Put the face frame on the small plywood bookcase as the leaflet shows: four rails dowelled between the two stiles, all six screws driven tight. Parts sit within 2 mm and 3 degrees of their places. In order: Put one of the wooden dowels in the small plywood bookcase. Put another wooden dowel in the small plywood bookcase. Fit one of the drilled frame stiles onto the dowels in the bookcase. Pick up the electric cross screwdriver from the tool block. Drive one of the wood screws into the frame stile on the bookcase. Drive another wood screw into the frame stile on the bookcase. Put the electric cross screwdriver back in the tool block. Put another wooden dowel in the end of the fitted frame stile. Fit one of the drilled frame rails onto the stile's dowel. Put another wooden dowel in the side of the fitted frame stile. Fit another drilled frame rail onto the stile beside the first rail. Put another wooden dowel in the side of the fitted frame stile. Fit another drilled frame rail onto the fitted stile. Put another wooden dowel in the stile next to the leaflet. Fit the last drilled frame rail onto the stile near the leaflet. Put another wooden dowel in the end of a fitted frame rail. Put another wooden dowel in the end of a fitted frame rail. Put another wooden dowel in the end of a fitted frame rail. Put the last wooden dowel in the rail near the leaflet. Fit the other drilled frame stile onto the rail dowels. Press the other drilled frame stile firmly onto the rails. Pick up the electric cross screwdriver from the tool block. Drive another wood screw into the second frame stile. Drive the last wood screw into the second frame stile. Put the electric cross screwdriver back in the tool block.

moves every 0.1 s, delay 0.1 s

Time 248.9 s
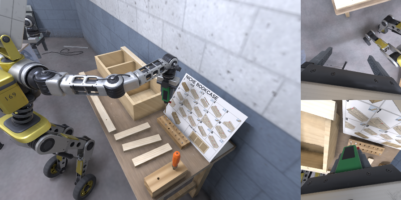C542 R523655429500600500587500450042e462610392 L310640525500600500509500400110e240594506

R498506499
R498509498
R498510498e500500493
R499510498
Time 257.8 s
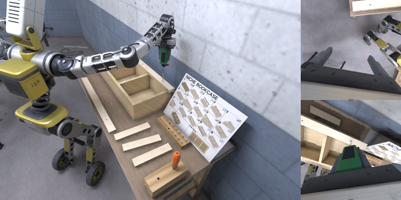C542 R521625480500600500593500463042e474597432 L306640543500600500523500403110e240594515

hold
hold
R500499500
R500502500
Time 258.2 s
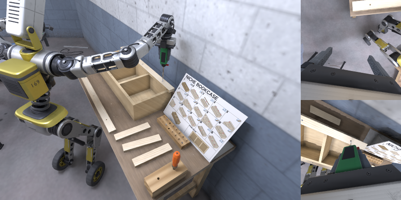C542 R521624480500600500593500463042e474597432 L306640543500600500523500403110e240594515

R500504500
R500506500
R500506500
R499505500
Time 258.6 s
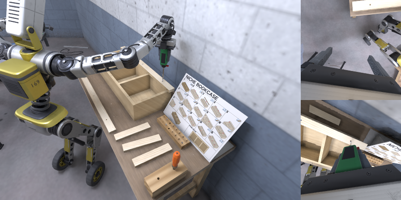C542 R521626480500600500593500463042e474597431 L306640543500600500523500403110e240594515

R499505500
R500506500
R500506500
R501509500
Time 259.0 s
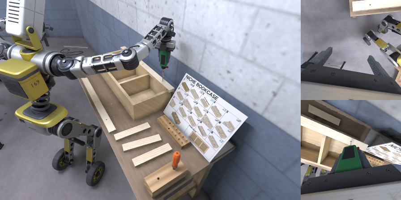C542 R521628480500600500593500463042e475599430 L306640543500600500523500403110e240594515

R501512499
R501514499
R502516499
hold
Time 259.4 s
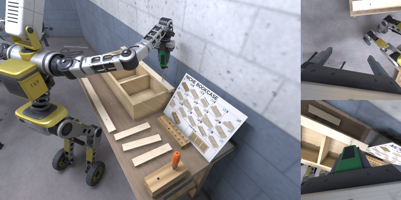C542 R520629480502600500593499464042e475599430 L305640543501600500523500403110e240594515

R503517499500501502500
hold
R502517499
R502517499
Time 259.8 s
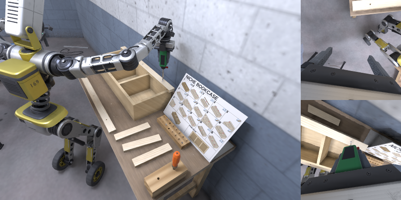C542 R520629480502600500593498464042e475599430 L305640543501600500523500403110e240594515

hold
R503517499
hold
R502517499
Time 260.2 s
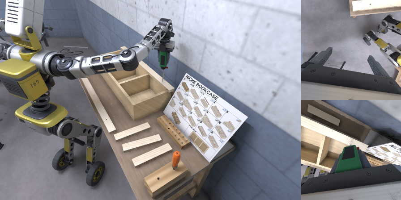C542 R520629480502600500593498464042e475599429 L305640543501600500523500403110e240594515

R502517500
hold
R503517499
R502517499
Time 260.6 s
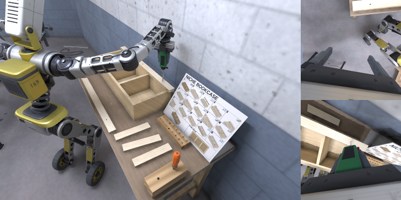C542 R520630480502600500593498464042e475600429 L305640543501600500523500403110e240594515

R502517499
hold
R503517499
R503517499
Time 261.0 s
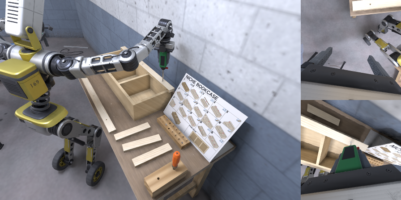C542 R520630480502600500593498464042e475600429 L305640543501600500523500403110e240594515

R502517500
R502518500
hold
hold
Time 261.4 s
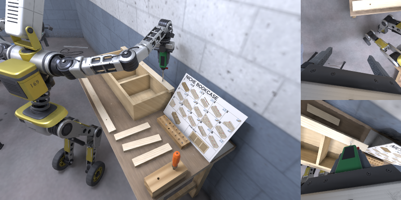C542 R520630480502600500593498464042e475600429 L305640543501600500523500403110e240594515

R503518499
hold
hold
hold
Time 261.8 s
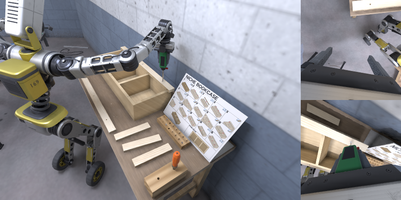C542 R520631480502600500593498464042e475600429 L305640543501600500523500403110e240594515

R502517499
R502518499
hold
hold
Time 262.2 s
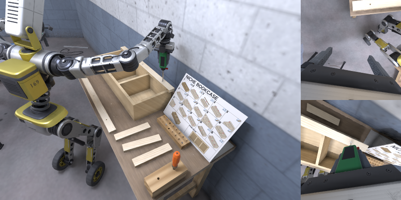C542 R520631480502600500593498464042e475600429 L305640543501600500523500403110e240594515

hold
R503517499
R503518499
hold
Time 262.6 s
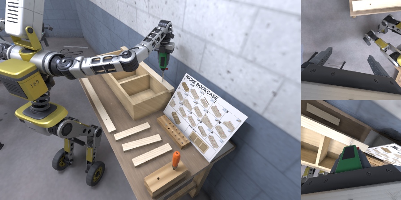C542 R520632480502600500593498464042e475600429 L305640543501600500523500403110e240594515

hold
hold
R502518499
hold
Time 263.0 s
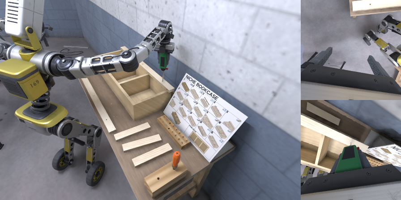C542 R520632480502600500594498466042e475601429 L305640543501600500523500403110e240594515

R503517499
hold
hold
hold
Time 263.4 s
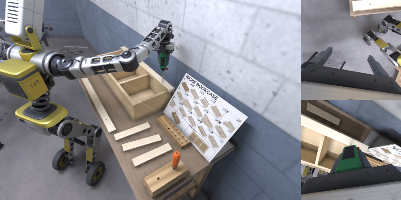C542 R520632480502600500594498466042e475601429 L305640543501600500523500403110e240594515

R503513499
R503508499
R503498498
R502488497
R504483495500504500500
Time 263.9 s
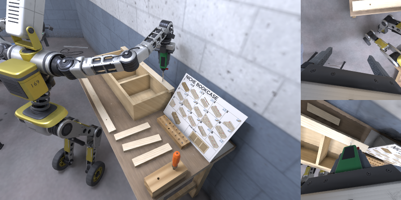C542 R521631480500600500593500464042e475600429 L306640543500600500523500403110e240594515

R506483494500506499500
R507491494500507500500
R507499494500506500500
R504501496
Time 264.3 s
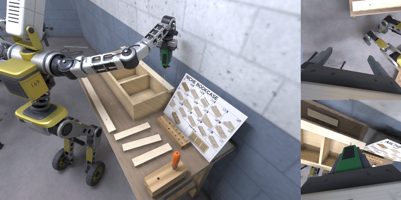C542 R524626477500600500590500456042e474598431 L306639543500600500523500403110e240594515

hold
R500499500
hold
B499500500
B491500502
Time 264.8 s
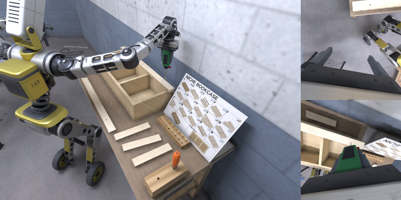C542 R525626476500600500589500454042e474598431 L306640543500600500523500403110e240594515

B477500505
B461500507
B451500509
B447499511
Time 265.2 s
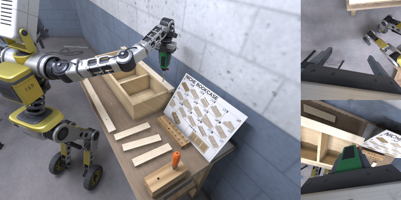C542 R518626466500600500590500456042e469598420 L298640529500600500524500403110e233594499

B449499511
B456500509
B468500506
B485500503
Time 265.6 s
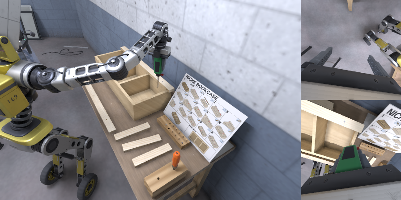C542 R511626453500600501591500458042e464598408 L289639510500600500527500404110e226594481

B497500496
B502500485
B502500471
R500499497500501500500 B500500458
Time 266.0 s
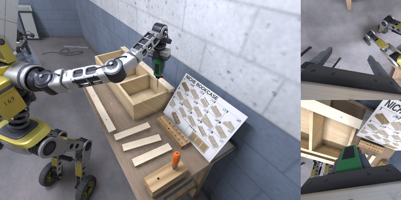C542 R512626445500600500589500454042e462598399 L293640511500600500523500403110e227594482

L501500500 B499500447
B499500439
R500499499 B500500432
B500500428
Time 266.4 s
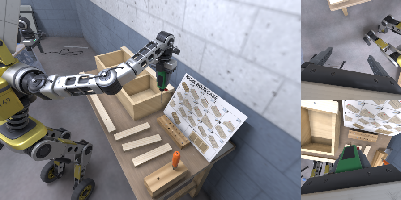C542 R516626416500600500580500441042e460598382 L310640515500600500508500400110e238594495

R500499499 L500500500 B500500426
B500500427
B500500431
B500500438
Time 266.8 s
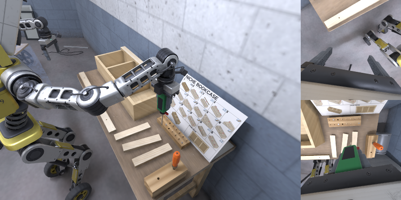C542 R513626370500600500563500423042e449598348 L338640518500600500483500401110e266594517

B500500446
R500499501 B500500457
R500499502 B500500469
B500500482
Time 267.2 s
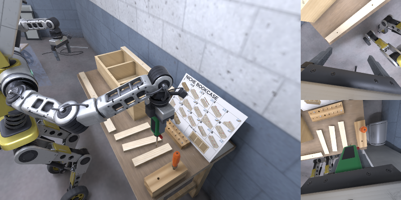C542 R506626346500600500552500415042e440598333 L353640516500600500470500405110e282594525

hold
R500499502 L498500500
hold
hold
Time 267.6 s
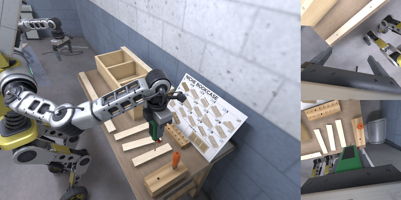C542 R506626345500600500551500414042e439598332 L354640516500600500469500405110e283594526

L500500500
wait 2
R501504496
R503512491
R505523482
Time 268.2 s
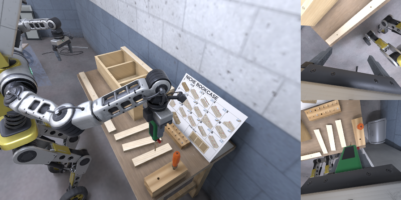C542 R506627344500600500551500414042e439598332 L354640516500600500469500405110e283594526

R507530476
R508534474
R508533475500499500500
R506525480
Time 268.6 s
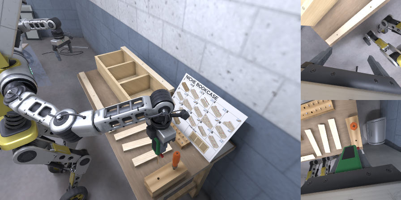C542 R509640335500600500551500414042e439602330 L354640516500600500469500405110e283594526

R504515488
R502506495
hold
hold
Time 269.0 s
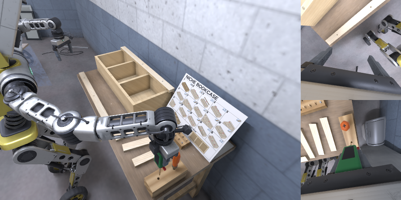C542 R511648329500600500552500415042e440605331 L354640516500600500469500405110e283594526

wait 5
R499501500
R499505499
R498509498
R497510498
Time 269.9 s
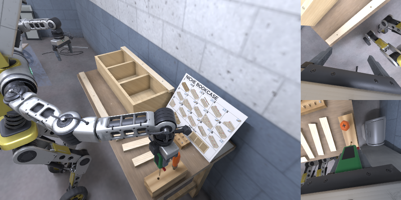C542 R511649328500600500552500415042e439605330 L354640516500600500469500405110e283594526

R497510498
R498510499
R500508500
R500505500
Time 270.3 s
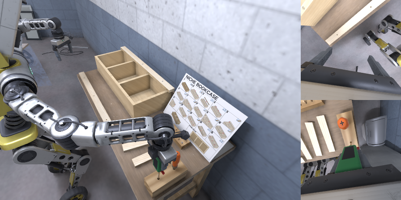C542 R510654328500600500552500415042e438607328 L354640516500600500469500405110e283594526

hold
hold
hold
R500505500
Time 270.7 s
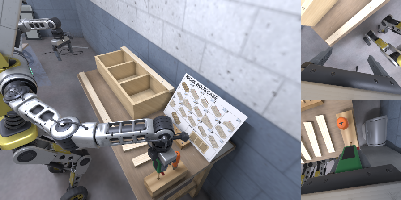C542 R510656328500600500552500415042e438608328 L354640516500600500469500405110e283594526

R500512500500499500500
R500519500
R500523500
R499521500
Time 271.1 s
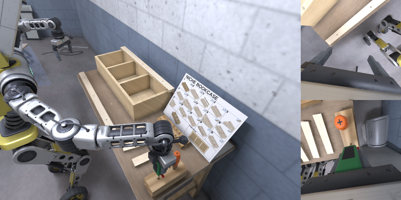C542 R510663328500600500553500415042e438609328 L354640516500600500469500405110e283594526

R500515500
R500508500
R500505501
hold
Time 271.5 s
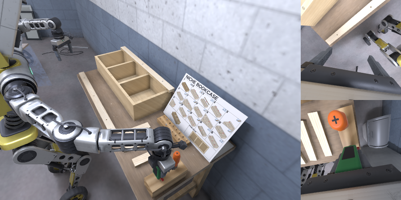C542 R510669328500600500553500415042e438612327 L354640516500600500469500405110e283594526

hold
hold
R500500500500500500524
hold
hold
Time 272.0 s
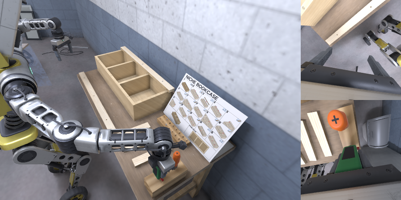C542 R510669328500600500553500415059e438612327 L354640516500600500469500405110e283594526

hold
R500497500
R500490500
R500478500
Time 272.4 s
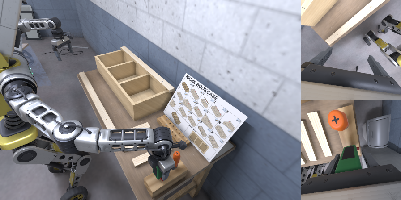C542 R510669328500600500553500415066e438612327 L354640516500600500469500405110e283594526

R499465500
R500458501e501484504
R501457503
R504465511501499499500
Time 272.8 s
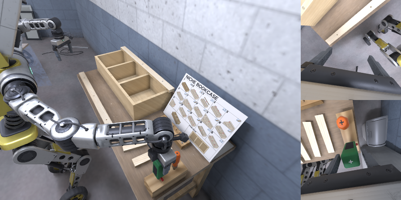C542 R510653328500600500553500415066e438605329 L354640516500600500469500405110e283594526

R507479524502499497500
R511492534503499496500
R513500543504499495500
R514505547504499494500
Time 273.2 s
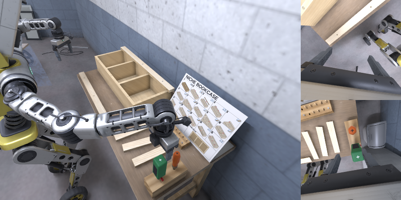C542 R513645337504600503554500416066e440604331 L354640516500600500469500405110e283594526

R515507548504499493500
R515507547505499493500
R515506548505498494500
R515506548505498494500e507500517
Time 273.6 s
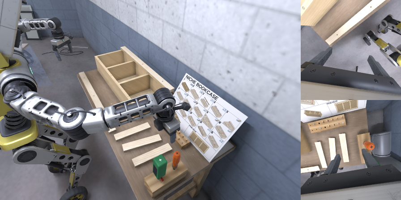C542 R519647358513599509555500416066e442605336 L354640516500600500469500405110e283594526

R515507547505499494500
R514510543504499493500
R512519538504499493500
R509528531505499494500
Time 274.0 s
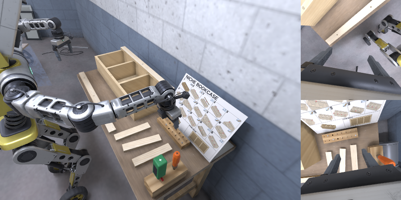C542 R526652380523596517557500418066e446608345 L354640516500600500469500405110e283594526

R507537523505498494500
R507542519504498493500
R507544517504499493500
R506544517504499493500e501516504
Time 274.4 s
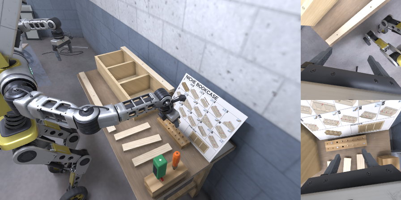C542 R529666390531592523559501419066e447613346 L354640516500600500469500405110e283594526

R505542515504499494500
R504535513504499495500
R504524509503499496500
R502513505
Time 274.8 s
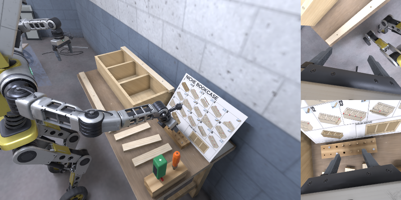C542 R531684397538588529560500420066e447621349 L354640516500600500469500405110e283594526

R500505502500500499500
R500501500
hold
hold
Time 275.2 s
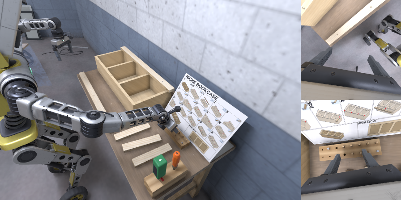C542 R532687398540587530560500420066e447623350 L354640516500600500469500405110e283594526

hold
R500500500500500500460
R500500500500500500460
R500500500500500500460
R500500500500500500487
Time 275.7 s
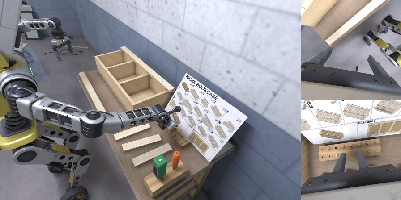C542 R532687398540587530560500420026e447623350 L354640516500600500469500405110e283594526

hold
hold
hold
hold
hold
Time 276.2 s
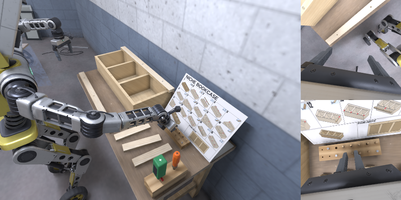C542 R532687398540587530560500420020e447623350 L354640516500600500469500405110e283594526

R500504500
R501508500
R501511500
R500512499
R500512500
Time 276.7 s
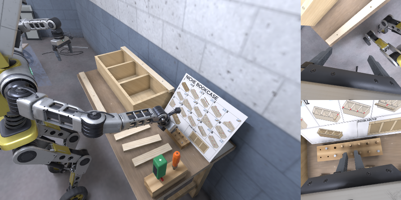C542 R532690398540587530560500420020e447624351 L354640516500600500469500405110e283594526

R500510500
R500507500
R500505500
hold
